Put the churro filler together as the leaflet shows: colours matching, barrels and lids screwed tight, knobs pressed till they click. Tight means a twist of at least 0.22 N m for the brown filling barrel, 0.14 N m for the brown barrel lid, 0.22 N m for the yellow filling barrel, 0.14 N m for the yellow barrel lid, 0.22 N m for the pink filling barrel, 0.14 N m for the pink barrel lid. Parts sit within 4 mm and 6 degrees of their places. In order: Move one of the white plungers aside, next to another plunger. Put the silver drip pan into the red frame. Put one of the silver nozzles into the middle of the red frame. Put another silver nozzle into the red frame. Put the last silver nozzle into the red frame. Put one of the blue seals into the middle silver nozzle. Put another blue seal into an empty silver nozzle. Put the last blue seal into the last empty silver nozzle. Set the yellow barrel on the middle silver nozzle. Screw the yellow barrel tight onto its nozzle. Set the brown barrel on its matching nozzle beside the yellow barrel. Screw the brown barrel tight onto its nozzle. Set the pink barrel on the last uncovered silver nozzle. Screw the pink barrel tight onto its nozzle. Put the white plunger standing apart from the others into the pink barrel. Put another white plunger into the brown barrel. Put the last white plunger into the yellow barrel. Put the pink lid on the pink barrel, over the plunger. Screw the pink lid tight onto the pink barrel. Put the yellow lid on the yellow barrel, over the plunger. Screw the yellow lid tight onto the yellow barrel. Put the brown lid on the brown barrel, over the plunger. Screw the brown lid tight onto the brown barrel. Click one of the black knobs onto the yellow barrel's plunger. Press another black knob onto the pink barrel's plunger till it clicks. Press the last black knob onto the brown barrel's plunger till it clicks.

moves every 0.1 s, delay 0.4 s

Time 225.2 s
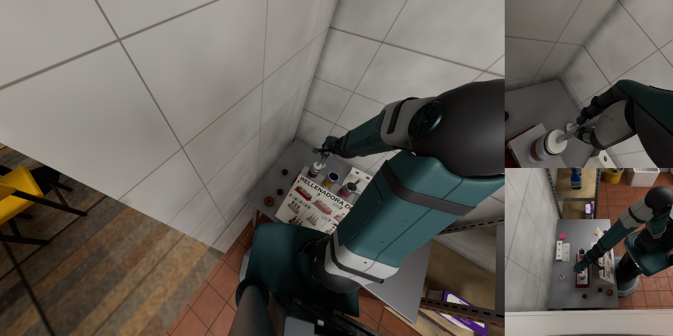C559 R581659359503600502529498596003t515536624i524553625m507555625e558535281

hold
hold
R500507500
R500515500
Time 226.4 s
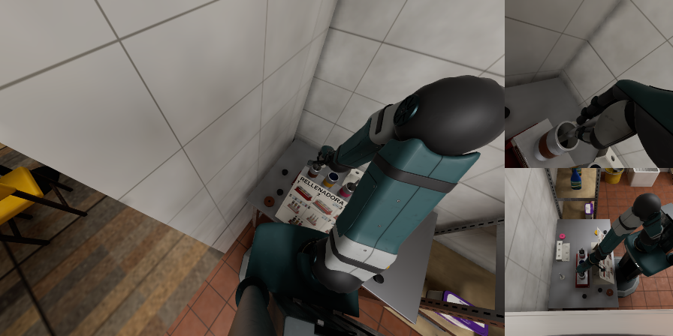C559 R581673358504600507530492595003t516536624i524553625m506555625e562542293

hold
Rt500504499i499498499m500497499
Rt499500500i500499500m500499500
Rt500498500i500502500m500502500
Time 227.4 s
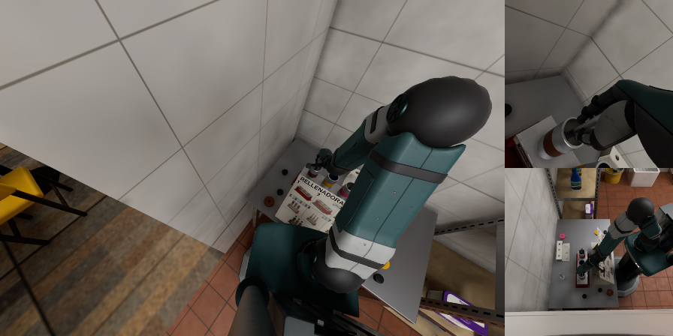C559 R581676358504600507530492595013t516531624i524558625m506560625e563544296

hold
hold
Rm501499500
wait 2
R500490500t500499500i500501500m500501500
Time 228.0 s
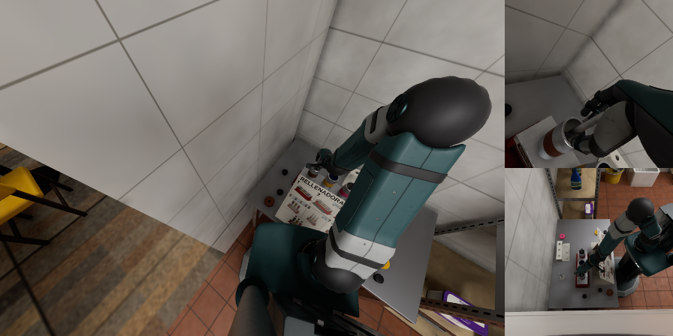C559 R581676358504600507530492595033t516523624i524571625m506571625e563544296

R500480500
R500469500
R501464500
R504459503
R508459508499501500500
R520471520498503501500
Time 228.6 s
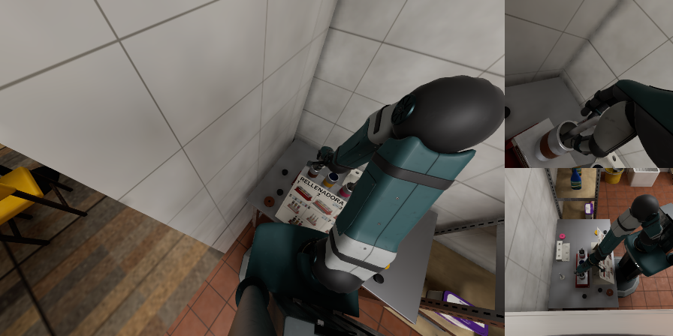C559 R581669358504600507530492595034t516522624i524571625m507571625e561539289

R531486532498505502500
R537500539498506502500
R537507539498506502500
R533517533498505501500
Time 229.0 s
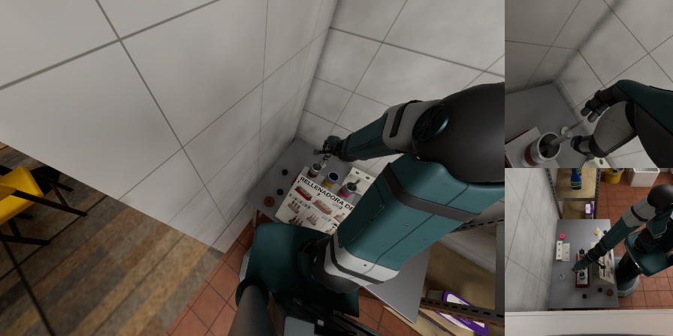C559 R583655360504600507531492595035t515522624i524571625m507572625e558535279

R530527529499504501500
R524536524499503500500
R520540519500502500500
R515542514500502500500
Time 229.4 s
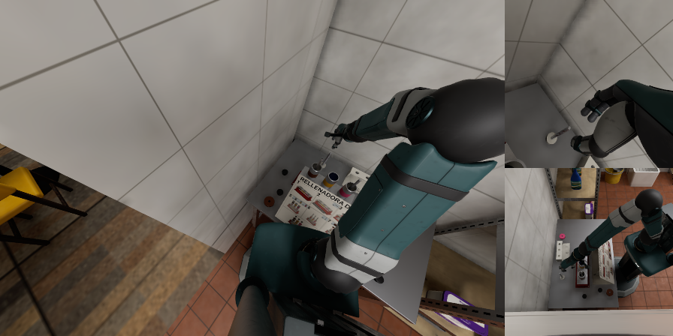C559 R597655375502600503539497592035t515522624i524572625m507572625e563539287

R512543512
R511544510500501500500
R510541509500501500500
R508533507
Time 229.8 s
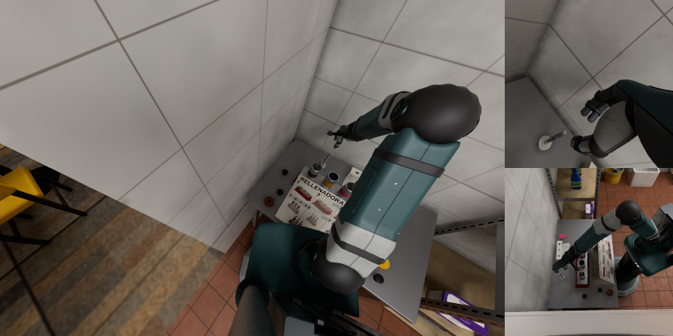C559 R606669385501600501542499591035t515522624i524572625m507572625e572550302

R506524506
R503513503
hold
hold
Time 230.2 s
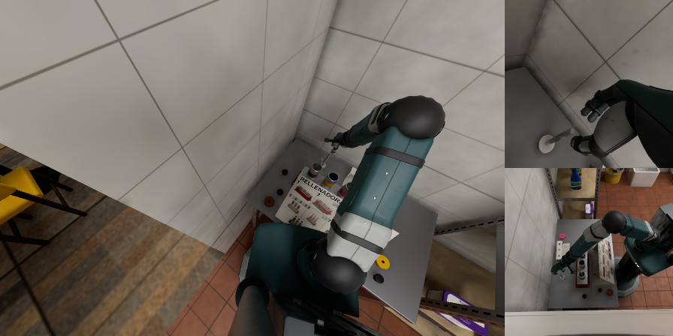C559 R611687389500600500544500590035t515522624i524572625m507572625e578563312

R500500499
R500501500
R500507499
R500514499
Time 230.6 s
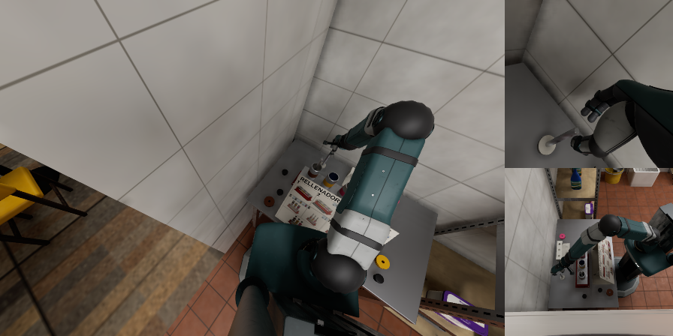C559 R612691390500600500544500590035t515522624i524572625m507572625e579568315

R500520499
R501523500
R501523500
R500523500
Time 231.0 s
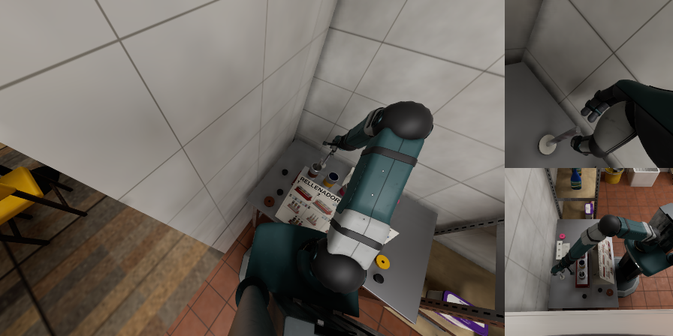C559 R612694390500600500544500590035t515522624i524572625m507572625e580570317

R500521500
R500517500
R500510500
hold
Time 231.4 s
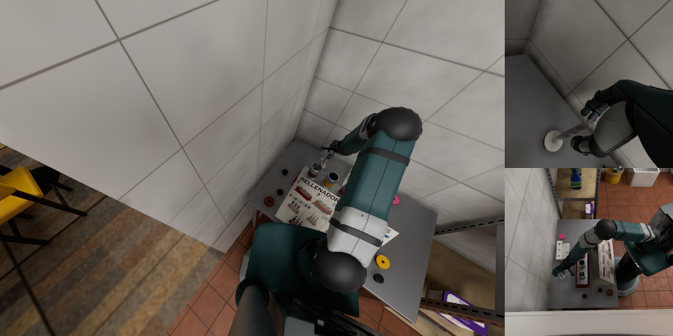C559 R612702390500600500544500590035t515522624i524572625m507572625e581575319

hold
hold
Rt500505500i500496500m500495500
hold
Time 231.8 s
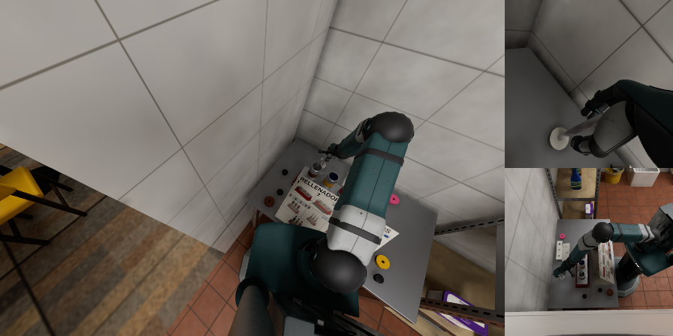C559 R612708390500600500544500590035t515522624i524572625m507572625e583580321

Ri500496500m500495500
Rt500504500i500496500m500495500
Ri500496500m500495500
Rt499503500i500496500m500495500
Rt499504500i500496500m500495500
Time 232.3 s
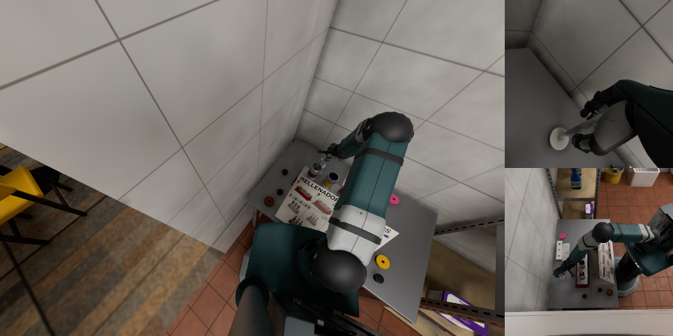C559 R612708390500600500544500590026t516527624i524568625m507567625e583580321

Ri500496500m500495500
Rt500504500i500495500m500495500
Rt500504500i500495500m500495500
Rt500504500i500495500m500494500
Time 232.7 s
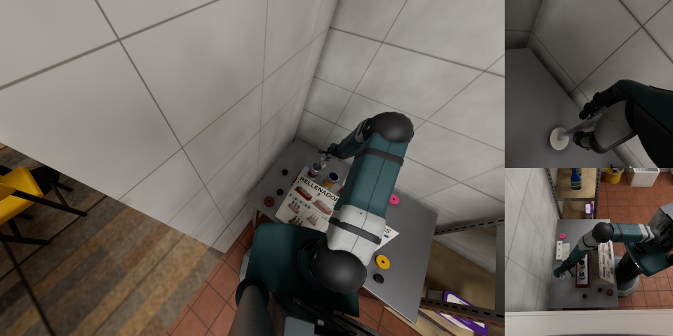C559 R612708390500600500544500590017t515530624i524563625m507561625e583580321

Rt500504500i500495500m500494500
Rt500499500i500495500m500500499
Ri499495500
Rt500506498i499499499m499496498
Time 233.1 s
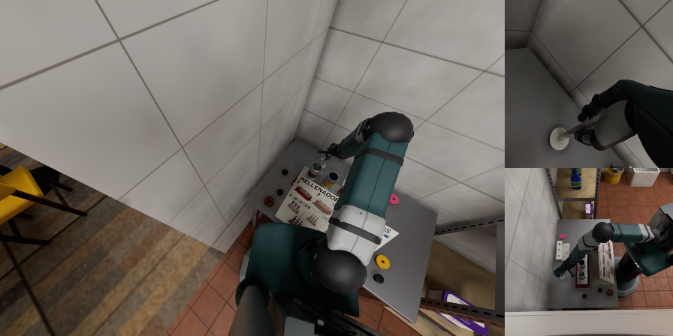C559 R612708390500600500544500590008t515534624i524558625m507556626e583580321

Rt501510498i499499499m499493499
R500495499t501510498
R500487499t501508498i499498499m500495498
R499475498500501500500t500507498i499497499
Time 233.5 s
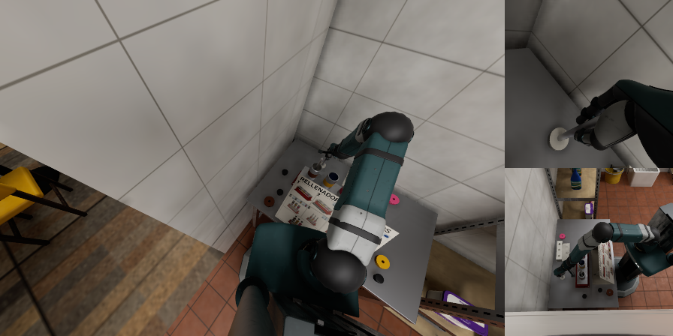C559 R612708390500600500544500590007t515533625i524553626m507555625e583580321

R498465494
R497457489t499508498
R496454485t499509497i499495498
R495453482t499510497m499495497
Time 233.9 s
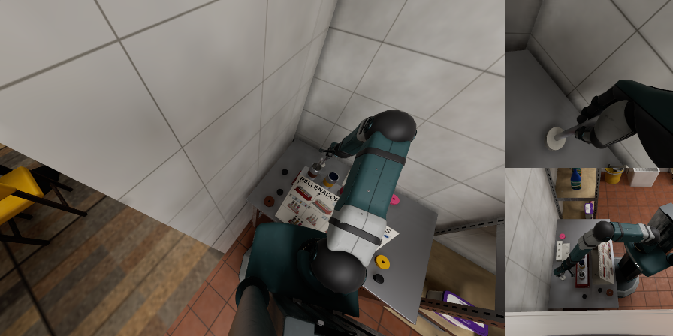C559 R612705390500600500544500590004t516535625i524555626m506553626e582578321

R494454479499501501500
R493455475
R492458471499501500500
R490461468500501500500
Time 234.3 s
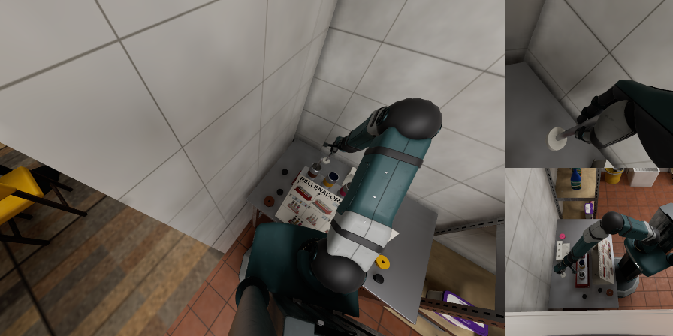C559 R610685384500600501544499590003t515536624i524555625m506553626e578561310

R489464464500502500500
R489468461499502501500
R489471459499502501500
R489477459499502500500
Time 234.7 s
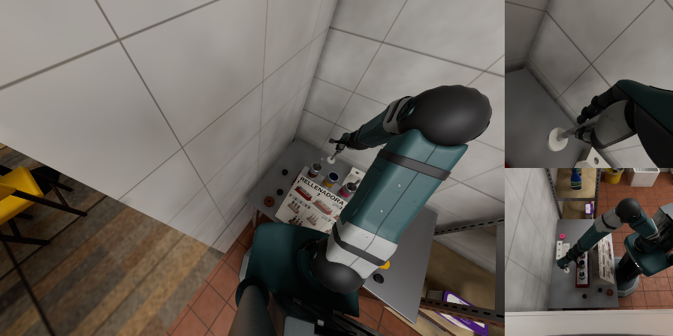C559 R607669374500600500546499589003t515536624i524554625m506553626e573549300

R489484460499502500500
R490493465499502500500
R493502474
R496506484499501501500
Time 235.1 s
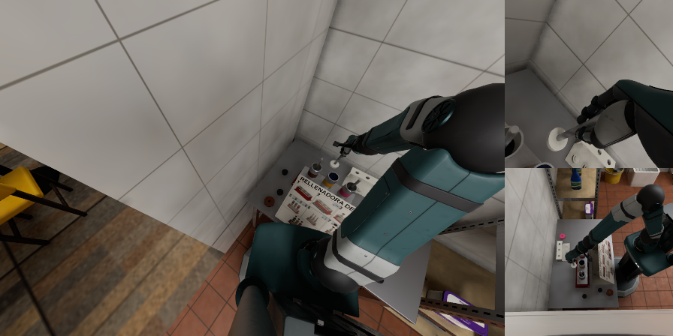C559 R602655356500600501549499587003t515536624i524554625m506553626e564535279

Ri498494498m501498500
hold
hold
hold
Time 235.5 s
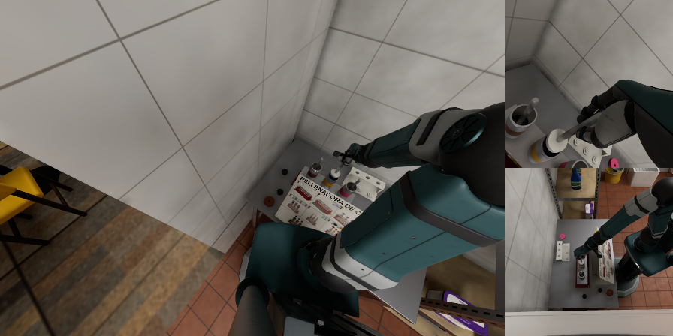C559 R599655345500600500551500586001t514537624i524556626m506550624e560533271

R501502500500501500500
R503504501500502501500m500501500
R503506501
R503506501500502501500
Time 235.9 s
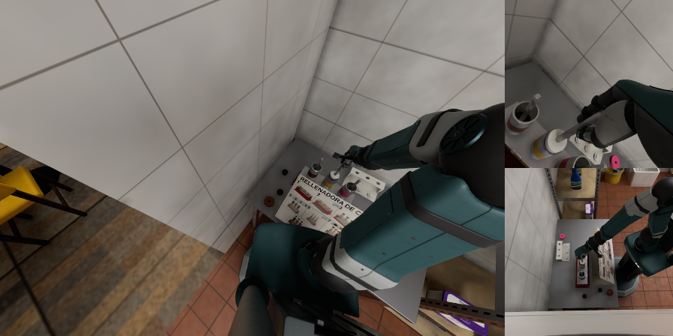C559 R599655345500600500551500586001t514537624i524556626m507550625e560533271

R502504500t501506498i499494498
R501503500t501505499
R501503501
R501502502i498493497
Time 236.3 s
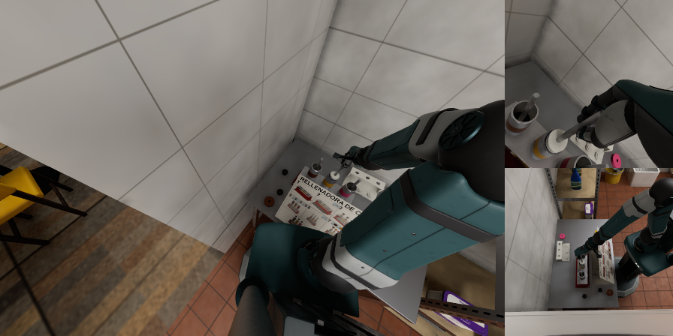C559 R600657345498600500553501585001t514537624i524556626m506550625e561533273

Rt501505498
R501500501501500500500
R499500498502500499500
R497502496504500498500
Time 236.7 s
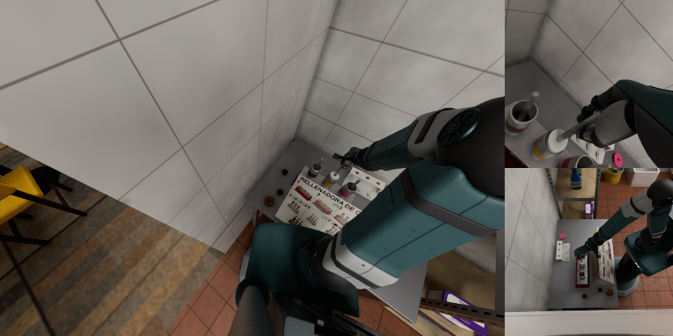C559 R600658345498600500553501585002t514537624i525556626m506551625e562534275

R497503494505500497500
R497504495504500498500
R498503497502500499500
hold
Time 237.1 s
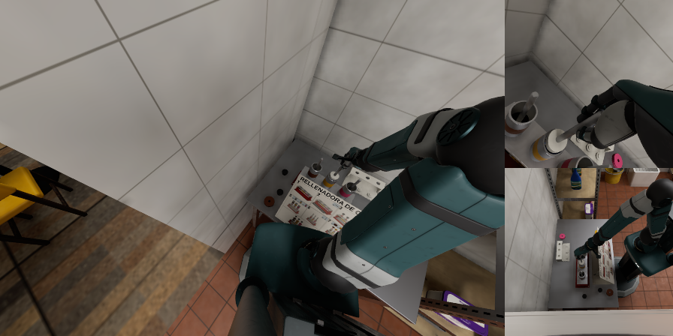C559 R600659345500600503553498585002t514537624i524556625m506550625e562534274

hold
hold
R500507500
R500515500
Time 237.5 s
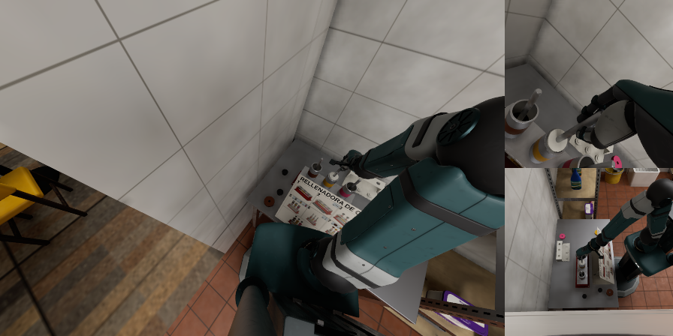C559 R599660344502600507553493584002t514537624i524556625m506550625e562534275

R500523500
R500526500
R500526500
R500522500t502506499m500501501
R500517500
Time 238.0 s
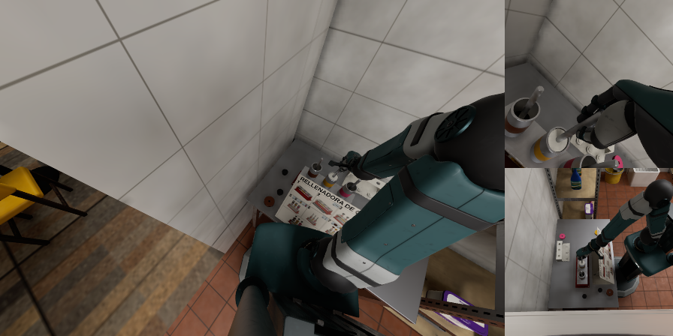C559 R599664344502600507553493584002t514537624i524556625m506550625e565536280

R500511499
R500505500
R500502500
Rt502506498
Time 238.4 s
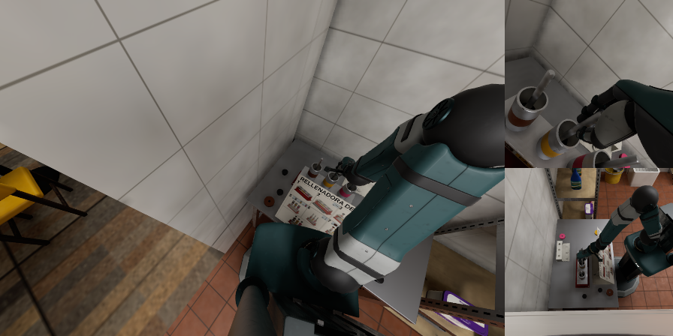C559 R599674344502600506553494584002t514537624i524556625m506550625e570541288

Rt502507497
Rt502506498i498494498
Rt500502500i499498499m500500501
Rt500499501i500501500m500501500
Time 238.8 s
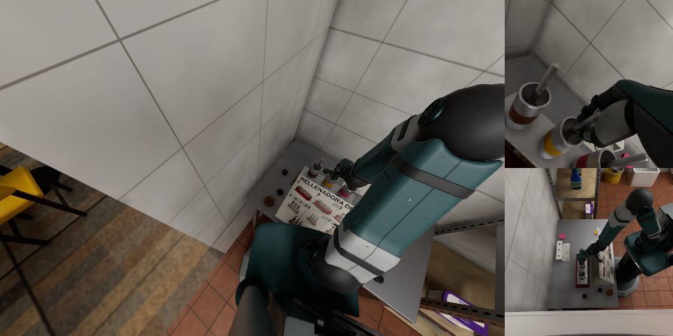C559 R599676344502600507553493584001t515537624i525556626m506550625e571542290

Rt500496500i500503500m500504500
Rt500495500i500505500m500506500
Rt500485499i501514499m500519500
Rt500489500i500515499m500520499
Ri499508500m500514500
